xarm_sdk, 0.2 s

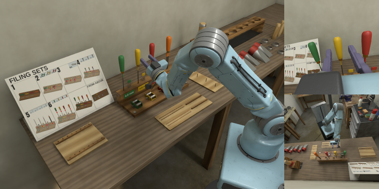R 626 -96 258, 86 -44 26, -45 -89 0, 40. Camera 260 765 819, 31 -71 -63, -92 -39 -1
arm.set_servo_cartesian([625.6, -95.8, 257.7, -0.2, -74.8, 153.1])
arm.set_gripper_position(466)

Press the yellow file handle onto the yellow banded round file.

arm.set_servo_cartesian([599.0, -82.2, 262.1, -0.1, -74.7, 153.0])
